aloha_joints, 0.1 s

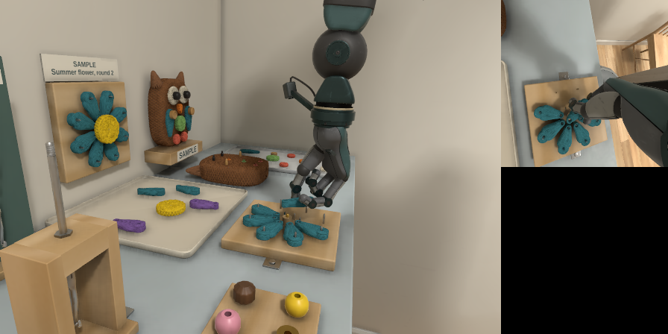R joints -21 39 135 6 141, 387 136 56, 30 52 -80, -40 -69 -60, 0, tips 45 55 115, 21 42 63, 5 39 109. Torso joints 717. Base. Camera 154 565 259, 60 -75 -29, -78 -63 3
[-0.367, 0.685, 2.354, 0.099, 2.460, 0.00, 0.045, 0.055, 0.115, 0.021, 0.042, 0.063, 0.005, 0.039, 0.109, 0.717, 0.000, 0.000, 0.000]

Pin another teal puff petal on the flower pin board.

[-0.385, 0.681, 2.424, 0.035, 2.694, 0.00, 0.040, 0.057, 0.115, 0.021, 0.041, 0.064, 0.005, 0.038, 0.109, 0.717, 0.000, 0.000, 0.000]
